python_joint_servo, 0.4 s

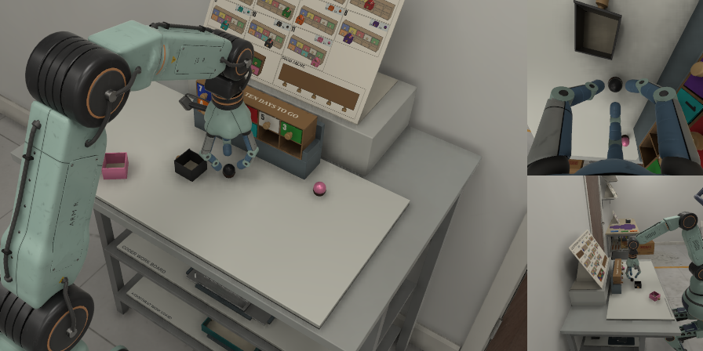R joints -5 5 101 -1 60 19, 454 37 858, 1 0 -100, 97 -24 1, 36, tips 0 -26 147, 22 13 147, -23 13 147. Torso joints 60. Base. Camera -250 -589 1732, 57 43 -70, 63 -78 3
arm.servo_j([-0.088, 0.086, 1.755, -0.021, 1.053, 0.339])
arm.gripper.move(0.036)
arm.move_thumb(0.000, -0.026, 0.147)
arm.move_index(0.022, 0.013, 0.147)
arm.move_middle(-0.023, 0.013, 0.147)
torso.move(0.060)
base.move(0.000, 0.000, 0.000)

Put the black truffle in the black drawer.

arm.servo_j([-0.091, 0.096, 1.755, -0.026, 1.049, 0.344])
arm.gripper.move(0.034)
arm.move_thumb(0.000, -0.023, 0.147)
arm.move_index(0.020, 0.011, 0.147)
arm.move_middle(-0.021, 0.012, 0.147)
